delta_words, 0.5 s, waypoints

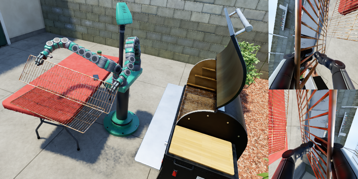R -848 817 1534, -24 43 -87, 6 -89 -45, 2, tips 0 -8 144, 12 11 147, -12 10 147. L -132 950 1357, -48 37 -80, -6 89 44, 3, tips 0 11 144, 12 -10 147, -12 -9 146. Camera 1974, 4 56 83, 100 -8 0

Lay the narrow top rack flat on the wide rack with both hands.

R left 42 down 64 away 93 tipnear 4 cw 5 tipright 3 close 2t500522489i500470480m500472483 L left 61 down 17 away 9 tipnear 4 cw 8 tipright 2 close 3t500475488i500527483m500524486
